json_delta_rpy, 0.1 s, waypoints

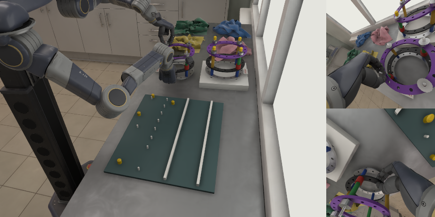R 495 211 52, 12 94 -31, -3 -31 -95, 0, tips 15 39 123, 23 53 125, 6 52 126, -10 43 56, -22 42 51. L 453 357 136, 0 0 -100, -82 -57 0, 16, tips 16 -30 124, 22 -61 126, 4 -61 124, -10 -40 61, -21 -39 55. Base. Camera 548 -823 641, -9 78 -62, 100 8 -4

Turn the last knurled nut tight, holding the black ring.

{"right": {"position": {"x": -0.3, "y": 0.0, "z": 0.6}, "rotation": {"roll": -0.2, "pitch": 0.2, "yaw": -0.4}, "thumb": {"thumb_x": 3.1, "thumb_y": 25.2, "thumb_z": -11.1}, "index": {"index_x": -1.4, "index_y": -8.8, "index_z": -2.9}, "middle": {"middle_x": -1.9, "middle_y": -24.3, "middle_z": -18.2}, "ring": {"ring_x": -0.3, "ring_y": -0.6, "ring_z": 0.2}, "little": {"little_x": 0.3, "little_y": 0.0, "little_z": -0.1}}, "left": {"position": {"x": -0.3, "y": 0.4, "z": -0.5}, "rotation": {"roll": 0.0, "pitch": 0.2, "yaw": -21.5}, "grip": 0.00, "thumb": {"thumb_x": 4.2, "thumb_y": -38.3, "thumb_z": -18.4}, "index": {"index_x": -2.3, "index_y": 21.6, "index_z": -9.0}, "middle": {"middle_x": 0.8, "middle_y": 16.6, "middle_z": -8.5}, "ring": {"ring_x": 0.0, "ring_y": -1.0, "ring_z": -3.6}, "little": {"little_x": -0.3, "little_y": -1.0, "little_z": -2.6}}}
